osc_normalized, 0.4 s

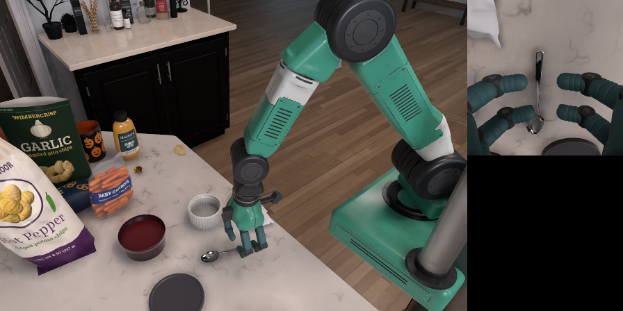R 267 349 37, 1 4 -100, -98 21 0, 27, tips 18 -24 131, 18 19 131, -18 19 131, -18 -19 131. Camera -137 692 710, 62 -49 -61, -62 -79 0

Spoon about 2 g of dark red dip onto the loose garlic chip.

[0.092, -0.025, 0.042, 0.086, -0.019, -0.017, 0.68, 0.000, -0.003, -0.004, 0.000, 0.000, 0.000, 0.000, 0.000, 0.000, 0.000, 0.000, 0.000]
